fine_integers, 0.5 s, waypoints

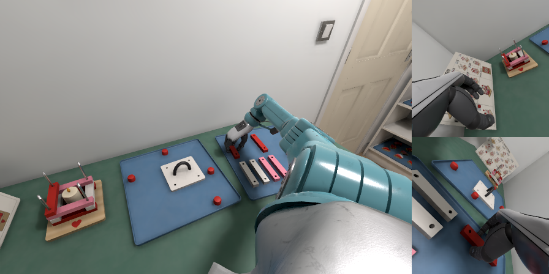R 343 -671 20, 10 -9 -99, 67 74 0, 15, tips 15 26 124, 15 68 125, 6 44 74. L 483 69 225, 0 0 -100, -99 16 0, 50, tips 15 -14 124, 21 -79 125, 4 -79 125. Base. Head -59 37. Camera 120 -74 560, 41 -68 -60, -86 -52 0
34296,-67051,1972,10879,28086,-729,1539,1471,2559,12417,1527,6836,12548,647,4360,7434,48277,6865,22482,-20393,23880,69,5019,1502,-1424,12403,2092,-7949,12506,372,-7937,12549,0,0,0,-10283,6489

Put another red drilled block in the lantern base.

34339,-67085,1872,10890,28076,-748,756,1471,3059,12417,1527,6185,12554,644,4333,7417,48268,6872,22484,-20394,23882,67,4999,1515,-1398,12403,2089,-7969,12507,375,-7944,12545,-1,-3,-2,-10255,6486
